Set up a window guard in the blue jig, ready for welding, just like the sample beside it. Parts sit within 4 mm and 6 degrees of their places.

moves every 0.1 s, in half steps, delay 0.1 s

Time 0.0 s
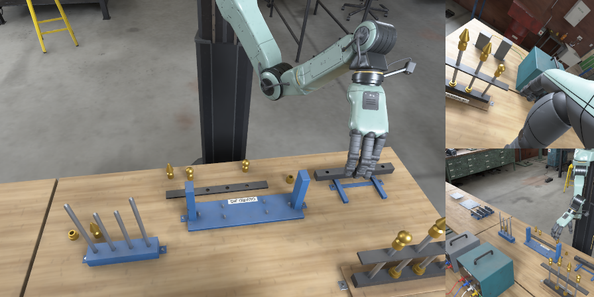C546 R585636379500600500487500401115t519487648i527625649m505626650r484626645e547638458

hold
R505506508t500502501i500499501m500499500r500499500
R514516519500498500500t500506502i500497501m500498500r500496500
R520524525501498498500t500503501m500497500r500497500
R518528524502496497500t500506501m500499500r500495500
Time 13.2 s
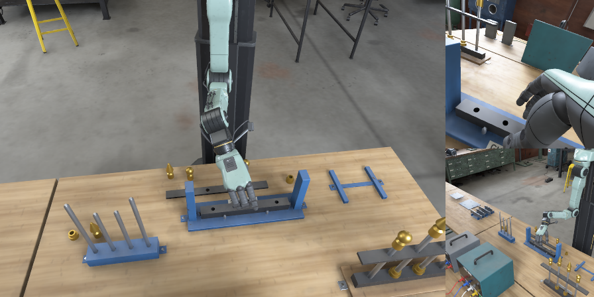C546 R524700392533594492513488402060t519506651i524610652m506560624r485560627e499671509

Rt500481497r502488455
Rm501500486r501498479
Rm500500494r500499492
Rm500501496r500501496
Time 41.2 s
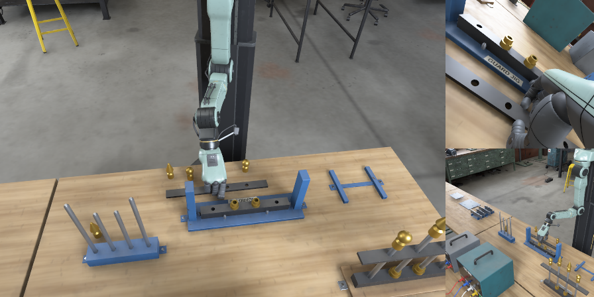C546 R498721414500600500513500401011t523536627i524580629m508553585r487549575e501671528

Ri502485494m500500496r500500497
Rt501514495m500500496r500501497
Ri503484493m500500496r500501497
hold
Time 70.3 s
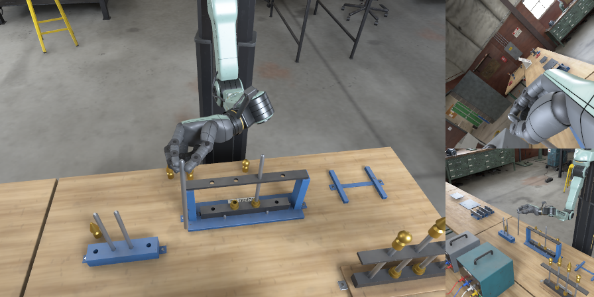C546 R485623362475510404403501525007t519542649i530567650m508569650r487552568e510664481

R580452549500494500500
R571452563
R563452572499496502500
R556458576501494503500
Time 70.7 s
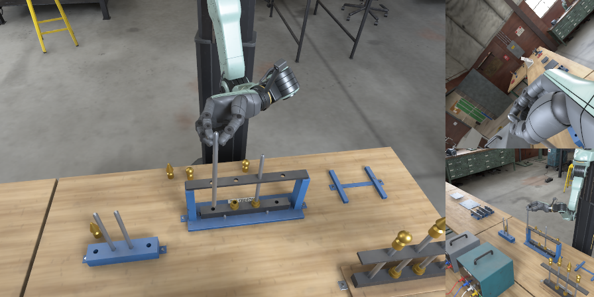C546 R500614373478510403403501522007t519542649i530567650m508569650r487552568e514664483

R550468577
R540486566499496502500
R531504548
R518514528
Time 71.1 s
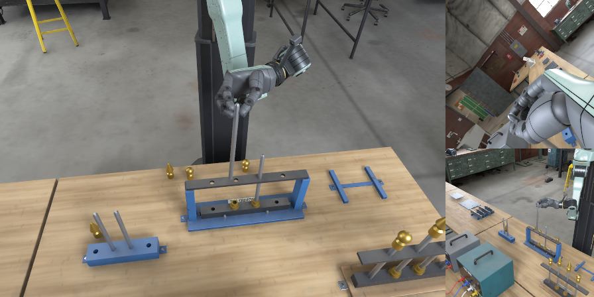C546 R510609388481511402402500519007t519542649i530568650m508569650r487552568e517666490

R509516513
R502512504
hold
R500500500500498500500
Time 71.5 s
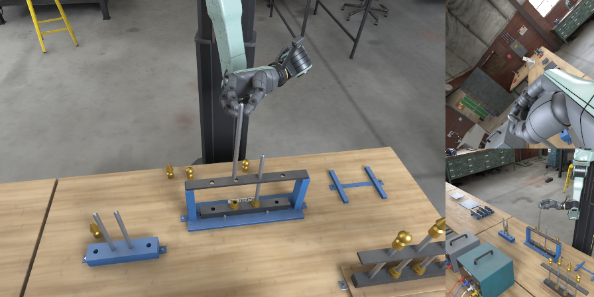C546 R512612391481510402402500519007t519542649i530568651m508569650r487552568e516667494

hold
hold
R497498501501500498500
R497500501502500497500
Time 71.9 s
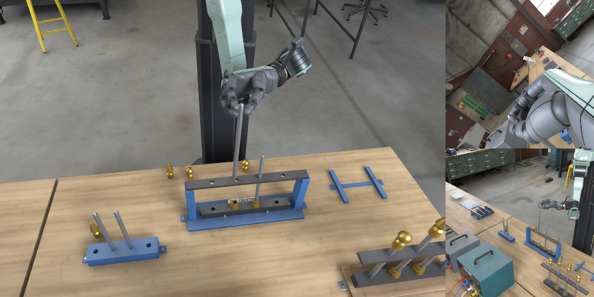C546 R512612391482510402402500518007t519542649i530568650m508569650r487552568e516667494

R497500501502500497500
R497500501500500496500
R499500502500500496500
R499500502502502497500
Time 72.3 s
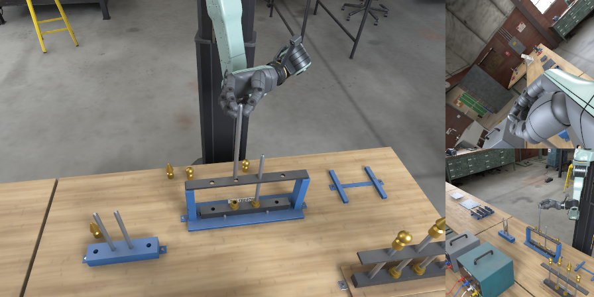C546 R512612391483512402402503518007t519542649i530567650m508569650r487552568e516667493

R499506502
R500512500
R500516500
R500516500
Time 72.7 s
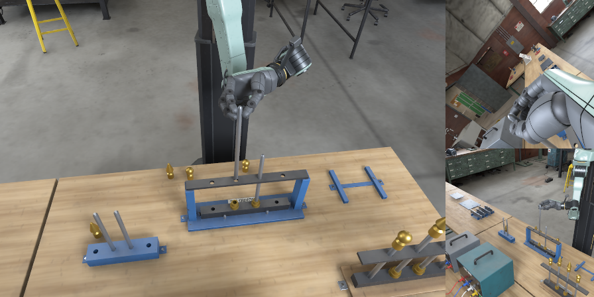C546 R512614391482513403402504519007t519542649i530568650m508569650r487552568e516667494

R500516500
R500516500
hold
hold
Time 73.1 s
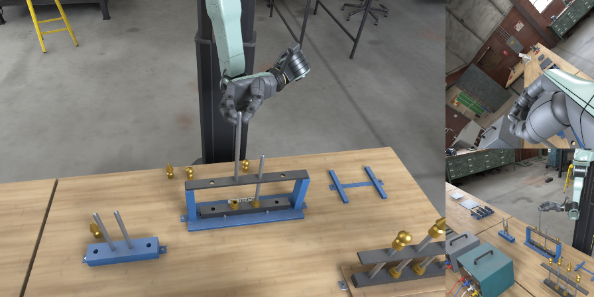C546 R512618391482513403402504519007t519542649i530568650m508569650r487552568e515668496

R499498502
hold
R500504500
R500524500498498499500
R500546500
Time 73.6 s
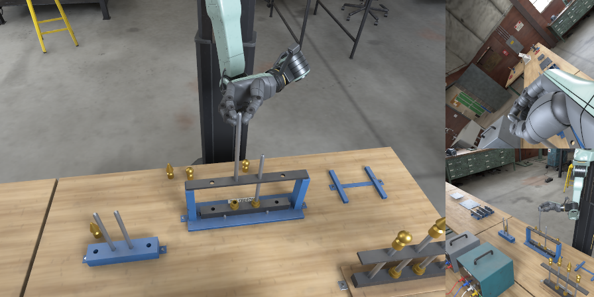C546 R512619391482513402402504518007t519542649i530568650m508569650r487552568e515668496

R499568502
R499578502
R502576501
R502564501
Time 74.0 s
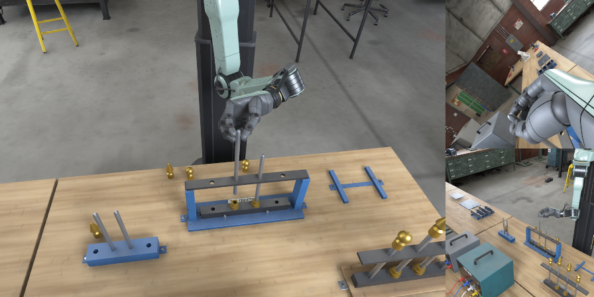C546 R512634391483512402402504518007t519542649i530568650m508569650r487552568e509670503

R500546500
R500530500500500500500
R499522502
R499522502
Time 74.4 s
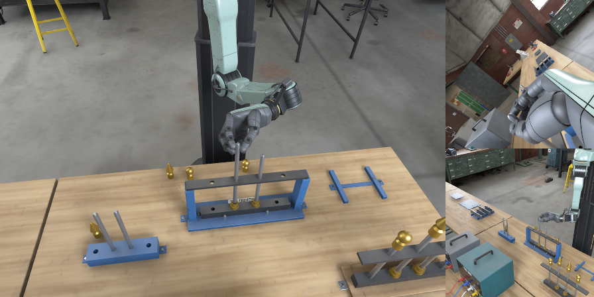C546 R512644391483512402402504518007t519542649i530568650m508569650r487552568e507671507

R500526500
R500530500
R502532501
R502532501
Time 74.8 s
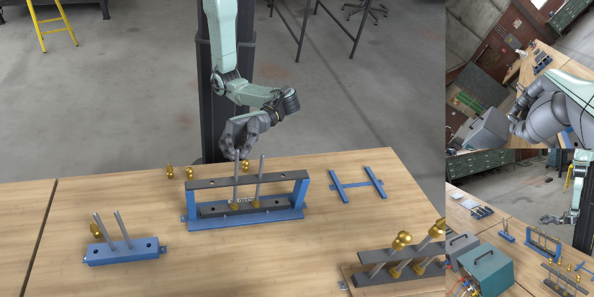C546 R512651391483512402402504518007t519542649i530568650m508569650r487552568e505671509

R500530500
R500524500
R500512500
hold
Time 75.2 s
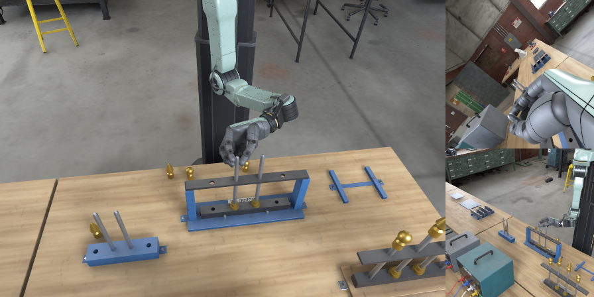C546 R512656391483512402402504518007t519542649i530568650m508569650r487552568e505671510

hold
R500500500t502506498i500497499m500498499
Rt500499500i500499500m500499500
Ri500501500m500501500
hold
Rt501500500i500502500m500502500
Rt500499500m500502500
Rt500495500i500505500m500505500r500500501
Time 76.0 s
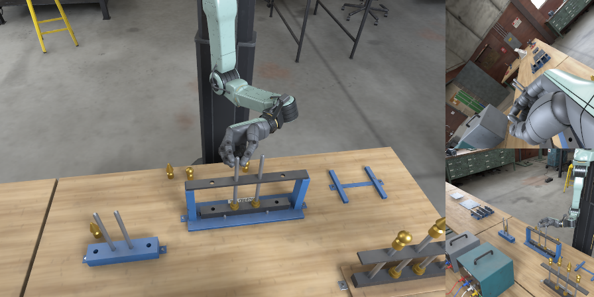C546 R512656391483512402402504518010t518540649i531569651m508570650r487552568e505671510

Rt500494500i500508500m500507500r500498505
Rt501496499i500507499m500505500r500497508
Ri500504499m500502500r500497508
Rt501500500i500501500r500499506
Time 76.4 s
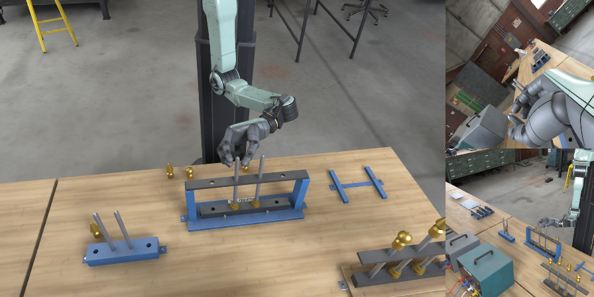C546 R512656391483512402402504518022t519535649i531576650m508577650r487550572e505671510

Rr500500504
Rt500501500
Rr500500502
hold
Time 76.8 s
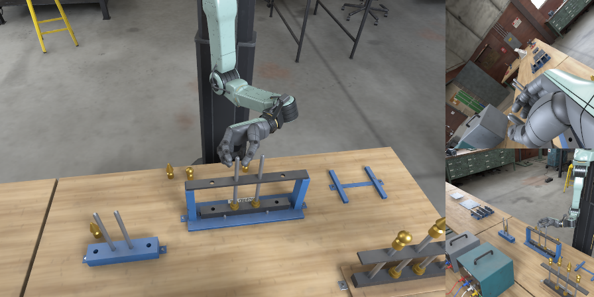C546 R512656391483512402402504518022t519536649i531577650m508577650r487549579e505671510

hold
R504496527
R501494546503500499500t500499500
R464500534511500498500
R424510508518498497500m500501500
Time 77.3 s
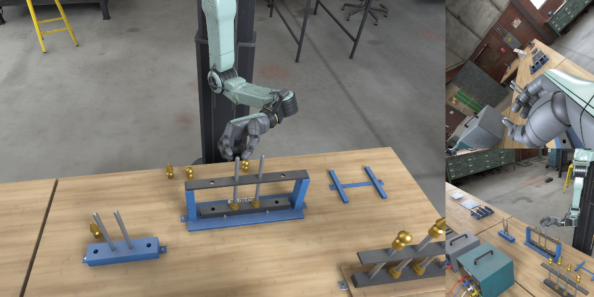C546 R511656397483514403402504518022t519535648i531577650m508577650r487549580e503671513

R402516482521496497500
R400520464519496496500
R402520456519498496500
R403518454518500497500
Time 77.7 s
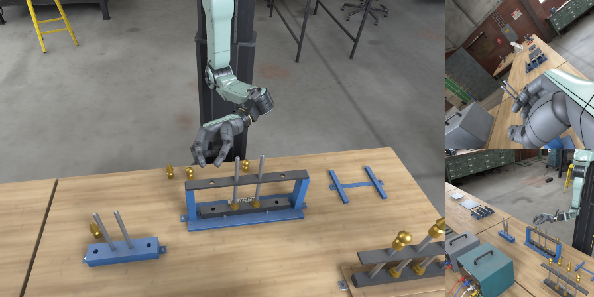C546 R491660392487530405401505516023t519535648i531577650m508578650r487549580e499672519

R402516453518498497500
R400516452516498498500t500499500i500501499
R397514453502498501500
R399516454485498505500i500501500m500501500
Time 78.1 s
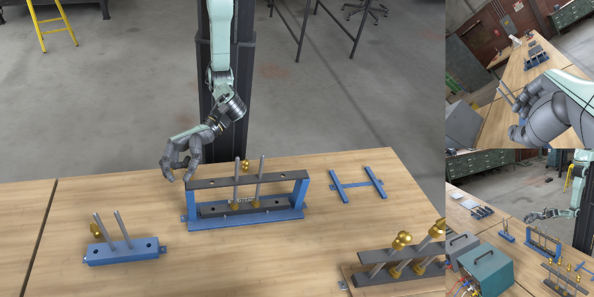C546 R466665380490540409401505513024t519534649i531578650m508578650r487549580e500671512

R399514457477498506500
R401512458473498509500
R408512458470498509500
R420512458471498508500
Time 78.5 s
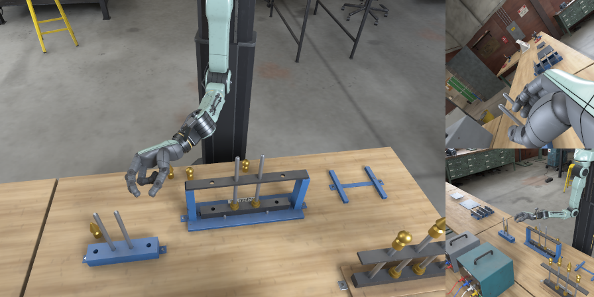C546 R445667370490520403401501510025t519534649i531578650m508579650r487549580e497671507

R445508460481498504500
R468504465492500502500
R485502479
hold
